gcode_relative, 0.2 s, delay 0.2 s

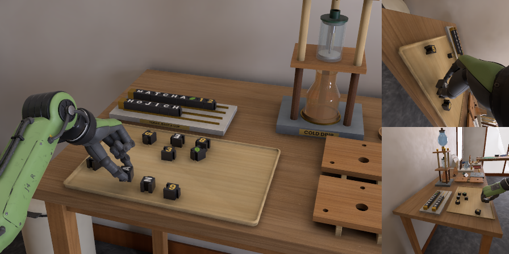R 393 -259 48, 21 -48 -85, 91 40 0, 13, tips 15 27 124, 15 66 126, 7 44 70, -10 40 62. Base. Camera -245 -778 596, 76 44 -49, 50 -87 0

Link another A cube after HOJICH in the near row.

G91 G1 X37.3 Y17.4 Z-5.2 A0.0 B0.0 C2.7 S0.0
